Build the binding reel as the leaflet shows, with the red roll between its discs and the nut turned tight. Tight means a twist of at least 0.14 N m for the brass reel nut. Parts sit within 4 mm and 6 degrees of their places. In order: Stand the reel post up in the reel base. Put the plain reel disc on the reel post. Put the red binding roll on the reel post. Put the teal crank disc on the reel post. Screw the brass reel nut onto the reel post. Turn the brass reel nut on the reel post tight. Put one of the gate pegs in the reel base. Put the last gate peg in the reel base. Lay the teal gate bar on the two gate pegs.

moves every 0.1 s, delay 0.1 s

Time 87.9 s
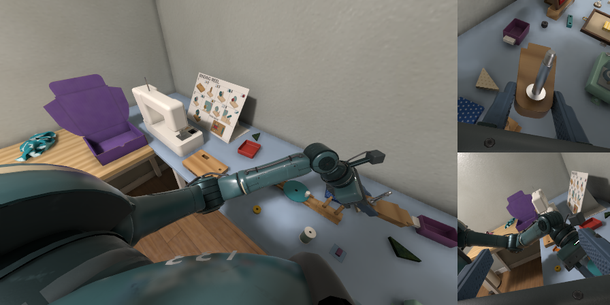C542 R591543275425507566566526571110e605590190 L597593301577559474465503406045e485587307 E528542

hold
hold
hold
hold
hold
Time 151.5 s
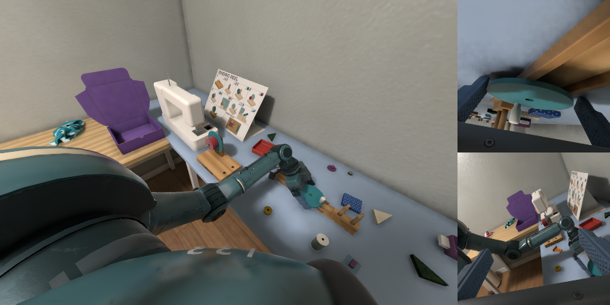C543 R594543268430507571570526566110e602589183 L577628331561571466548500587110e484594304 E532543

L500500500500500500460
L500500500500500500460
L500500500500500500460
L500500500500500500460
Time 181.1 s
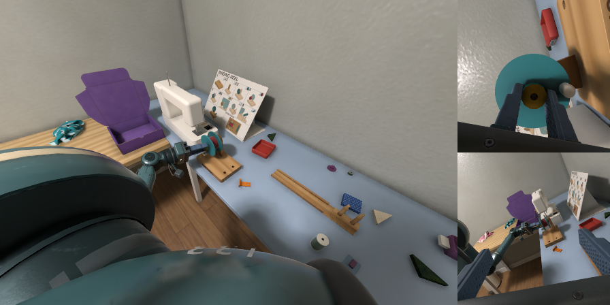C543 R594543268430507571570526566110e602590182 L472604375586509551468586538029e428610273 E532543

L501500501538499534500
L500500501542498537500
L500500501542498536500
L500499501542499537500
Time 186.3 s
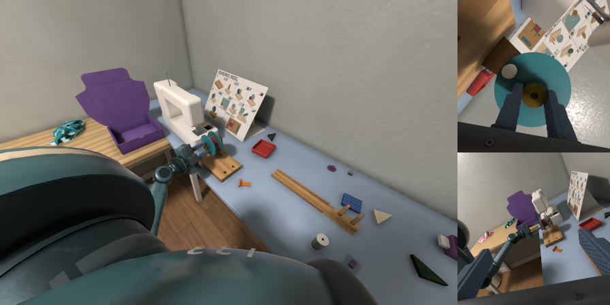C543 R594543268430507571570526566110e602590182 L472604375557506582471408527028e440613257 E532543

L500499500532499527500
L500499500531499527500
L500499500525499522510e522503501
L500499500514499511508
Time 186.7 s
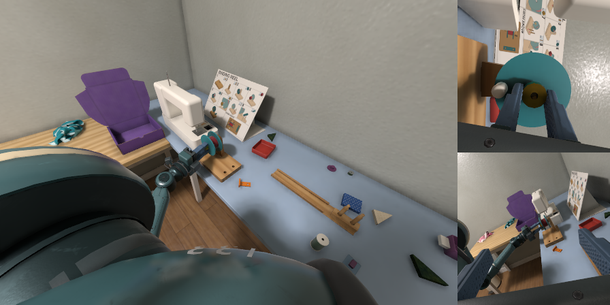C543 R594543268430507571570526566110e602590182 L472604375556492582511402483028e439613255 E532543

hold
hold
L500500500494500495500e489499500
L499501500482501485500
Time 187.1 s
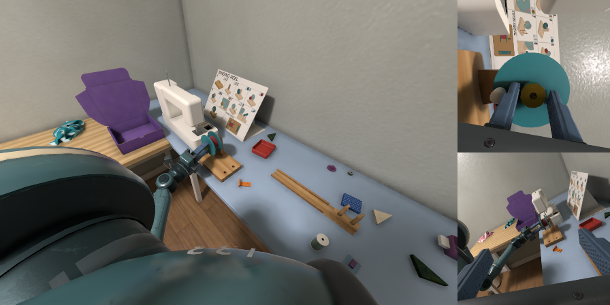C543 R594543268430507571570526566110e602590182 L472603375556489582515404477036e444613255 E532543

L499501499474502477500
L500500499471502473500e492498501
L501499500469502472500e522504504
L501499501467501470500e535506508
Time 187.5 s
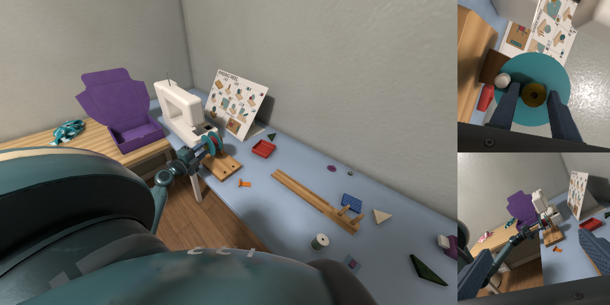C543 R594543268430507571570526566110e602590182 L472603375556501583482403514036e437612255 E532543

L500501500463501467500
L499500500459502464500e510501517
L499500500458502463500
L501501500457502462500
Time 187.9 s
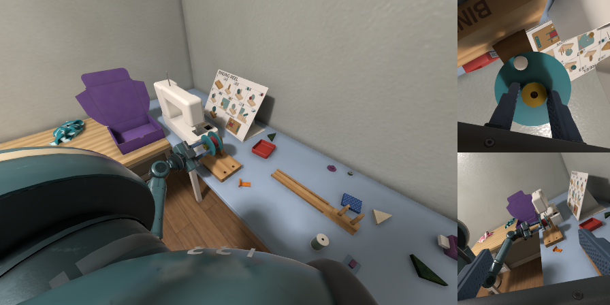C543 R594543268430507571570526566110e602590183 L471604375563516576442444560036e446614260 E532543

L501501500458502462500
L500499500457502462500
L500499500457502462500
L500500500458502463500
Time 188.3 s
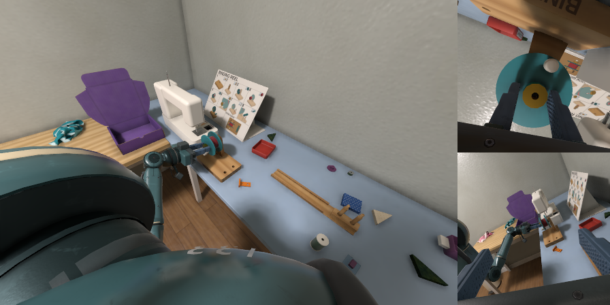C543 R594543268430507571570526566110e602590182 L472604375576520562435525572036e447614270 E532543

L500500500459502463500
L500500500461501465500
L500499500475501478500
hold
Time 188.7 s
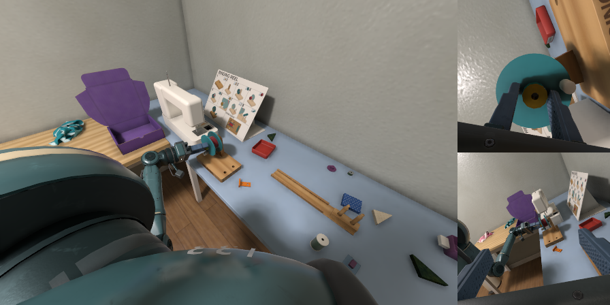C543 R594543268430507571570526566110e602590182 L472604375585509551467586540036e448613277 E532543

hold
L500501500500500501500
hold
hold
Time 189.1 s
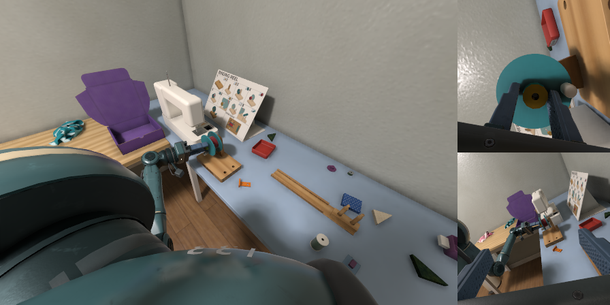C543 R594543268430507571570526566110e602590182 L472604375586509550469588537036e448613278 E532543

L500501500
L499502500499499500464
L499502500
L500501500500500500500
hold
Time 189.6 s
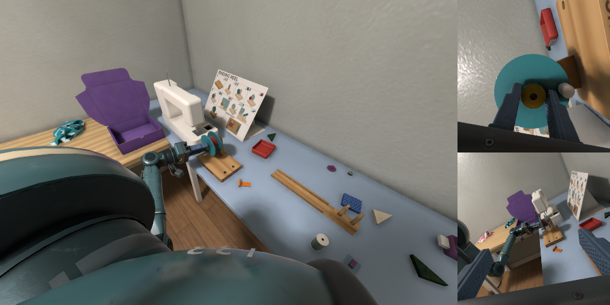C543 R594543268430507571570526566110e602590183 L472604375586509551469588536030e448613277 E532543

L500501500503500503500e503501501
L501501501517499516500
L502501501533499529500
L501501501540499536500
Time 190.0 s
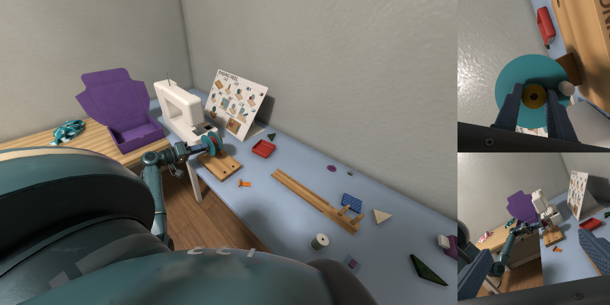C543 R594543268430507571570526566110e602590183 L472604375584512552460580545029e449613277 E532543

L501500501542499537500
L501500501542499537500
L501500501542499537500
L501500500543499537500
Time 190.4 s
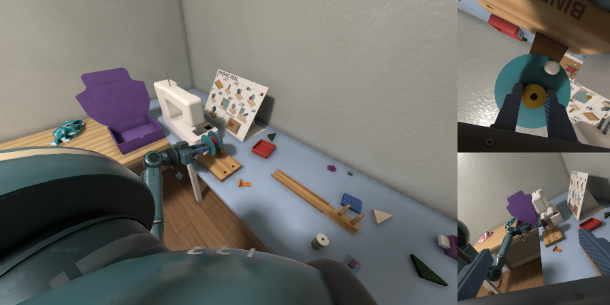C543 R594543268430507571570526566110e602589183 L471604375573522565432511572029e447614270 E532543

L501500500542500537500
L501500500542499538500
L501500500541499537500
L501500500538499534500
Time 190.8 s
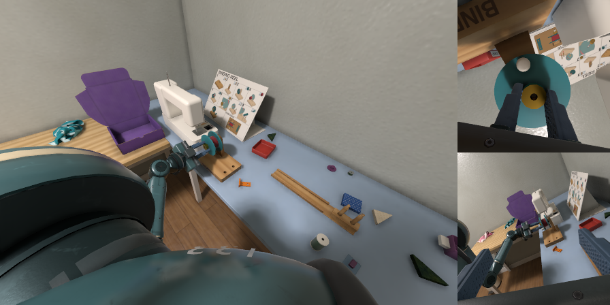C543 R594543268430507571570526566110e602589183 L471604376560514579447433552029e447614260 E532543

L501500500535499532500
L501500500533499530500
L501501501531500529500
L501501501530500527510
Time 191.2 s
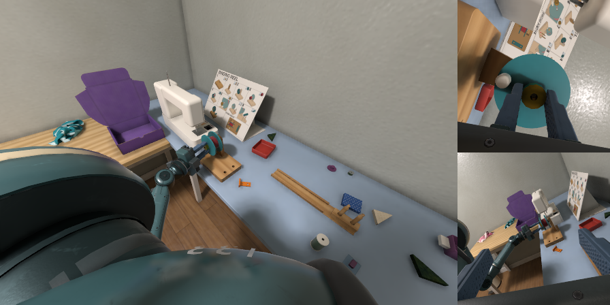C543 R594543268430507571570526566110e602589183 L472604375555499584489401506029e443613255 E532543

L501501500521499519507
hold
hold
hold
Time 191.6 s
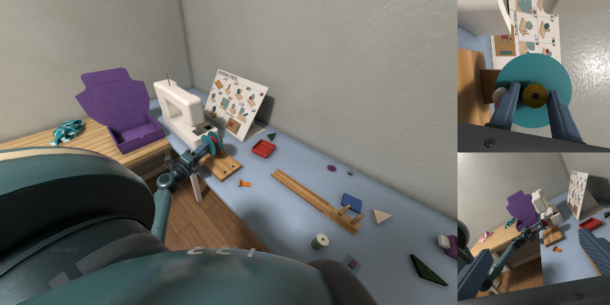C543 R594543268430507571570526566110e602589182 L472604375555490583517404477036e446614255 E532543

L499500500490501491500
L499501500477502480500
L499500500470502473500e496499500
L500499500467501470500e518502504
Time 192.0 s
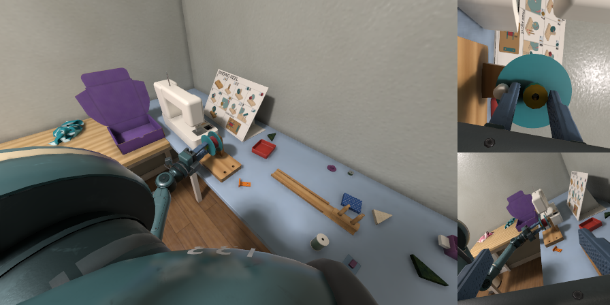C543 R594543268430507571570526566110e602589183 L472604375556495583503400492036e442613255 E532543

L500500500464501468500
L500500500461502465500e510502512
L500500500460502463500
L501500500458501462500
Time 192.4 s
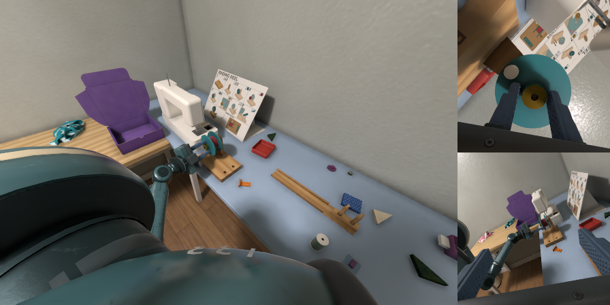C543 R594543268430507571570526566110e602589183 L471604375558509581464414535036e447614258 E532543

L500501500458502463500
L500500500458502463500
L500500500458502463500
L500500500457501462500e506498522
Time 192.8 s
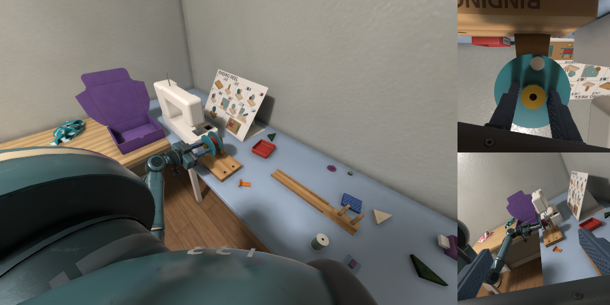C543 R594543268430507571570526566110e602590182 L471605375570521568432489573036e448614267 E532543

L500500500458501462500e513497522
L501499500458502462500
L501500500459502464464
L500500500472501476500
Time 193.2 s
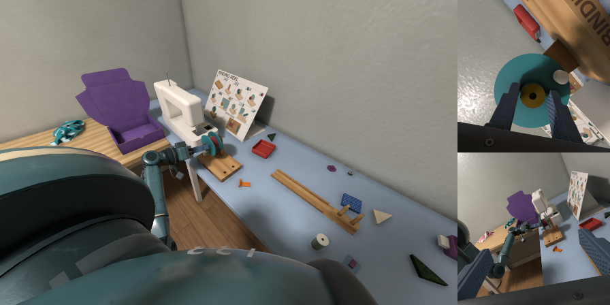C543 R594543268430507571570526566110e602590182 L472605375583515555451567556036e452613277 E532543

L500500500489500490500
hold
L500500500501500501500
L500500501514499513500
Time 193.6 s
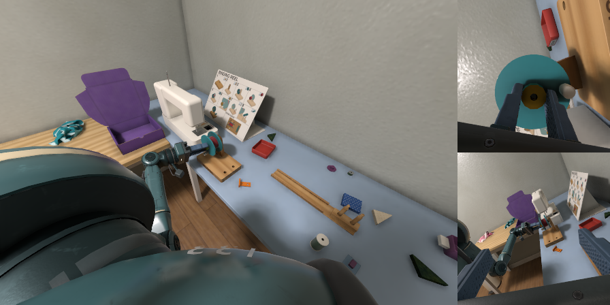C543 R594543268430507571570526566110e602590182 L472605375586509551470588537029e453613279 E532543

L501500501530498528500
L501500501540498536500
L500500501542498537500
L500500501543499537500
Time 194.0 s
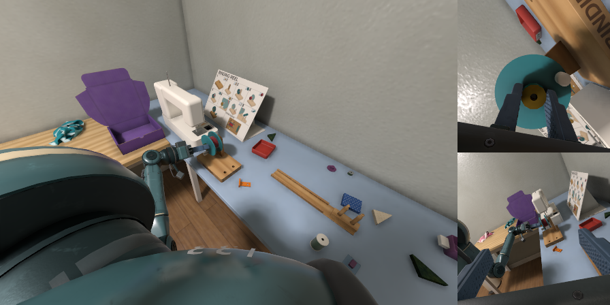C543 R594543268430507571570526566110e602590183 L472605375581517555448563558029e451613275 E532543

L501499501543499537500
L501499500542499536500
L501499500542499536500e503501478
L500500500542499537500
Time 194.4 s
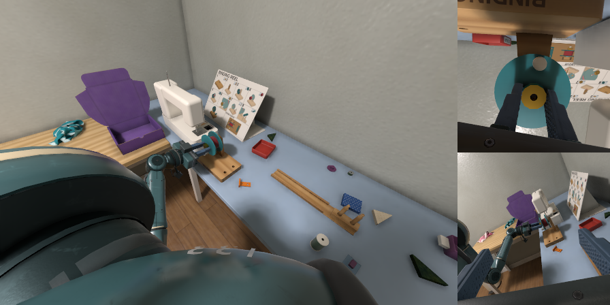C543 R594543268430507571570526566110e602590182 L472604376567520571434473570029e450614266 E532543

L500499500542498537500e490499480
L500500500539498535500
L500500500535499532500
L500500500534499530500
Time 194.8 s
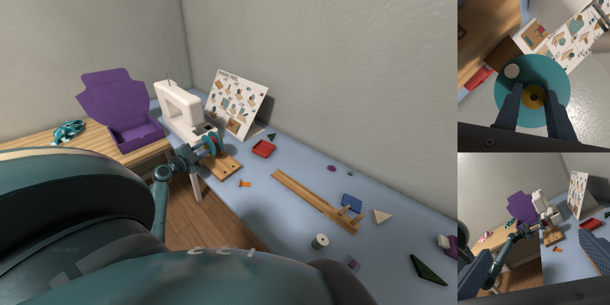C543 R594543268430507571570526566110e602590182 L472604376557507582466412532029e447614257 E532543

L500500500533498529500e495499496
L501500501532498529510
L501500501523499521507
hold
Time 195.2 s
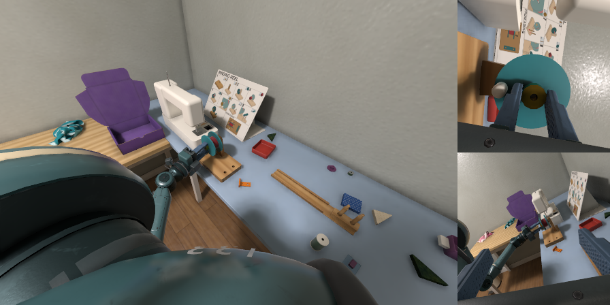C543 R594543268430507571570526566110e602590183 L472604376556492583509402485034e446614255 E532543

L500501499493500494500
L499501499478501481500
L499500499470502473500e491500499
L499499500467502470500e507501504
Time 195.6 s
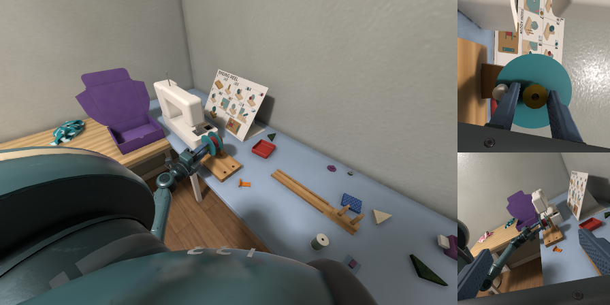C543 R594543268430507571570526566110e602590182 L472604375556494583503400491036e444613255 E532543

L501499500466501470500e520502508
L500500500464501468500
L500501500461502465500e510502516
L500500501459502463500
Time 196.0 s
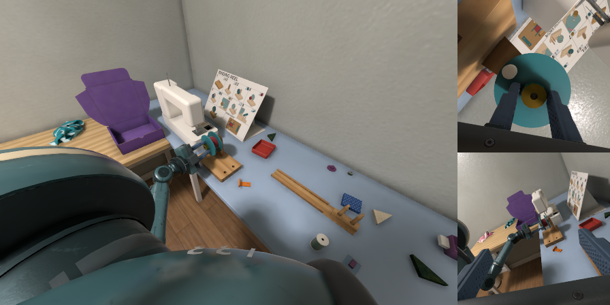C543 R594543268430507571570526566110e602590182 L472604375557508582465412533036e449614258 E532543

L500501501458502463500
L500501500457502462500
L500500499458502462500
L500499500458501463500
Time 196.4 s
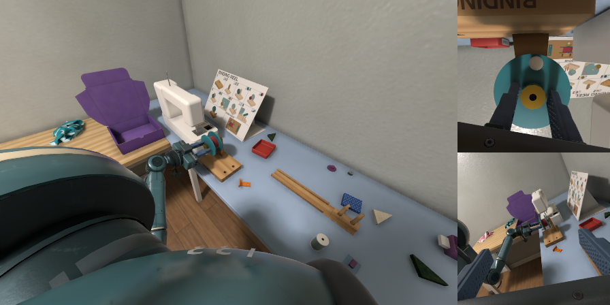C543 R594543268430507571570526566110e602589182 L472604375570521569433486572036e450614268 E532543

L500500500458501463500e510497523
L501500500458502463500
L501500500458502463500
L500500500468501472500
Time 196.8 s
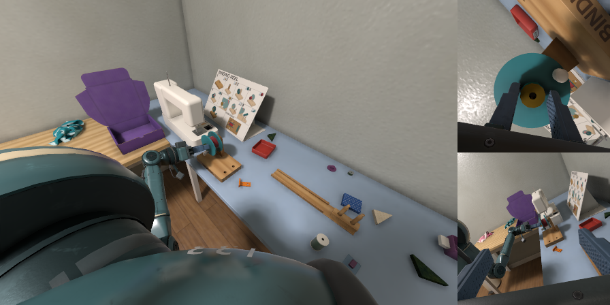C543 R594543268430507571570526566110e602589182 L472605375582516555449564558036e453613277 E532543

L500500500486501487500
L500500500497500497500
L500500500
hold
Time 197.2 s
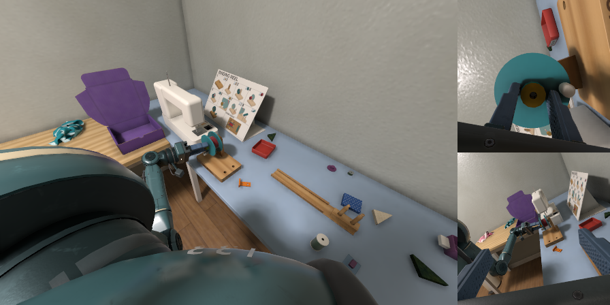C543 R594543268430507571570526566110e602589182 L472604375586509550470588537036e454612280 E532543

hold
L501501499500500500464
hold
hold
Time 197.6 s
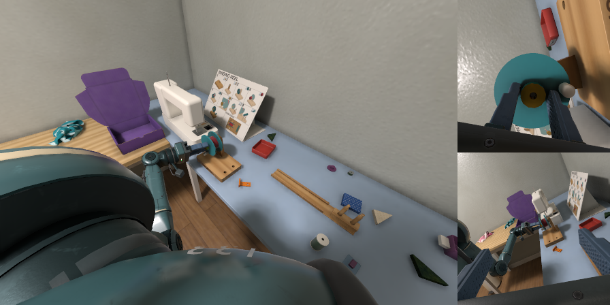C543 R594543268430507571570526566110e602590182 L472605375586509551469588537032e454612279 E532543

hold
hold
L500501500510500510500
L501501501527499525500
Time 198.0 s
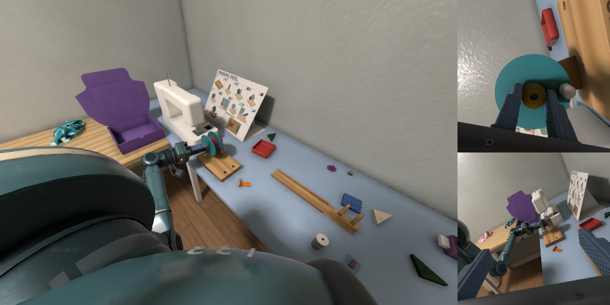C543 R594543268430507571570526566110e602590183 L472604375586509551468587538028e454612279 E532543

L501500501539498535500
L501500501542498538500
L501500501542499537500e501502481
L501500501543499537500
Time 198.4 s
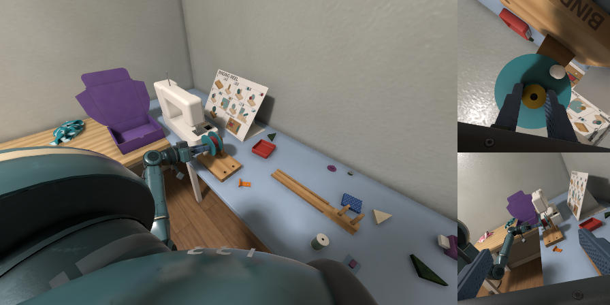C543 R594543268430507571570526566110e602590183 L472604375576521562435529570028e452613274 E532543

L501500500542499537500
L501500500542499538500e493501476
L501500500542499538500
L501500500542499537500
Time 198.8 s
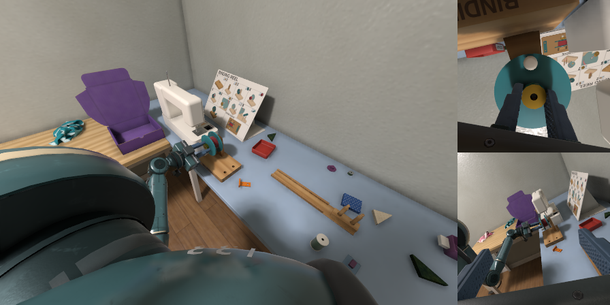C543 R594543268430507571570526566110e602590183 L472604375563517576440448561028e452614264 E532543

L501500500540499536500
L501500500537499534500
L501500500535499531500
L501500500534499530500
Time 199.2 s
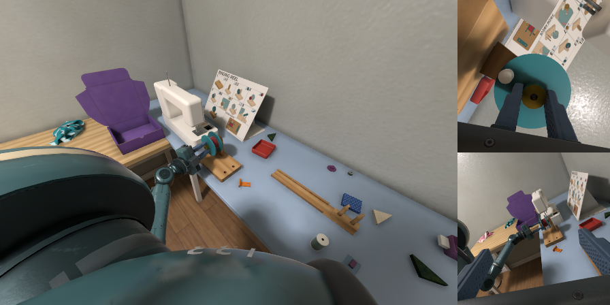C543 R594543268430507571570526566110e602590182 L472604375556503583481403516028e448614256 E532543

L501501501532499529510
L501501501523499521508e501501502
L500500501511500510500
L499499500495501495500
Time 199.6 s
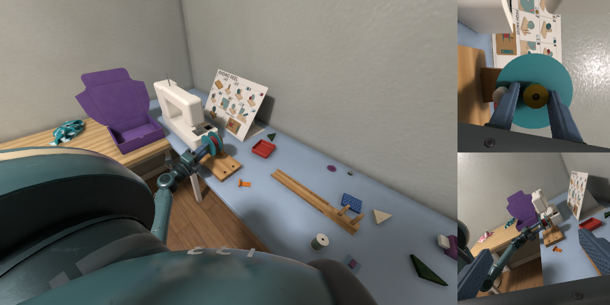C543 R594543268430507571570526566110e602589182 L472604375556490583516404478036e448614255 E532543

L498500499479501481500
L499500499470501473500e494499499
L499500500468501471500e508500503
L500500501467501470500e513501508
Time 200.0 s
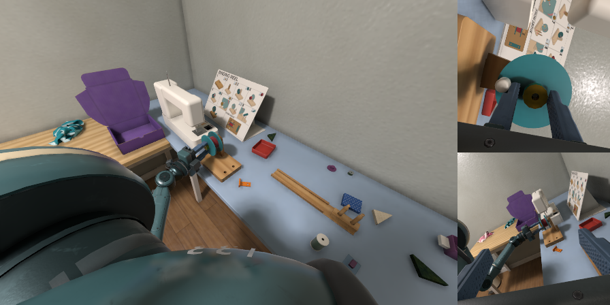C543 R594543268430507571570526566110e602590183 L472604375556500583488401508036e445613255 E532543

L500501500465502468500
L500500500461502465500e507502515
L500500500458502463500
L501500500458502463500
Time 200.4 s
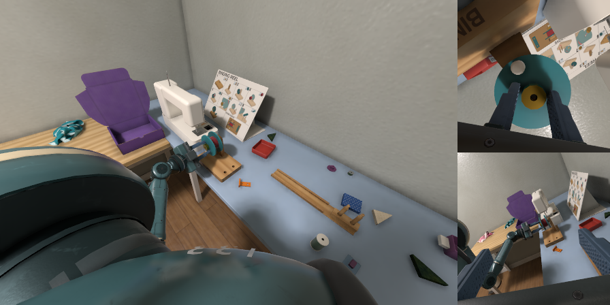C543 R594543268430507571570526566110e602590182 L472604375562515577446436555036e449614260 E532543

L501500500458501463500
L500500500458501463500
L500501500458502462500
L500500500458502462500
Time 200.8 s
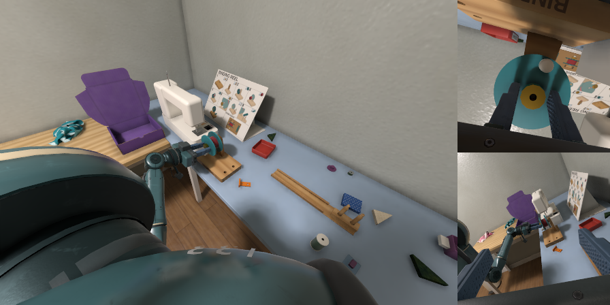C543 R594543268430507571570526566110e602590183 L472605375574521564433515573036e450614269 E532543

L500500500458501463500
L501499500457501462500
L501499500468501471464
L500500500484501486500
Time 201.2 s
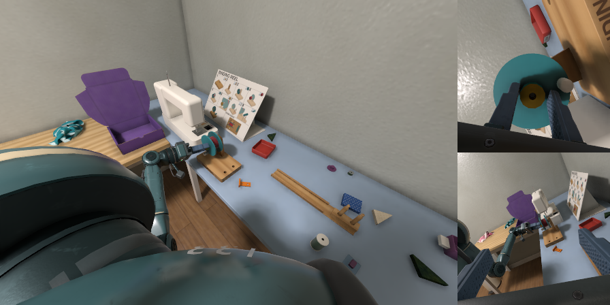C543 R594543268430507571570526566110e602590182 L472605375585511552463582543036e451613277 E532543

hold
hold
hold
hold
L500501500509499509500e502500498
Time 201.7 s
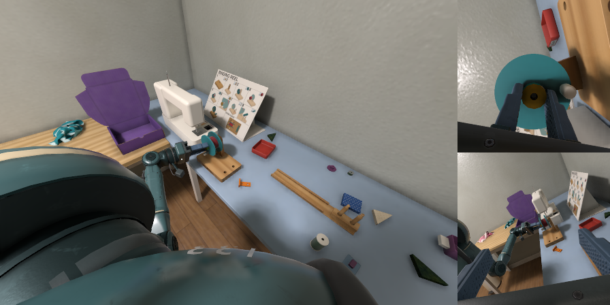C543 R594543268430507571570526566110e602590183 L472604375586509550470588537028e451613279 E532543

L501501501526499524500
L501501501538498534500
L501500501542498537500
L501500501542498537500
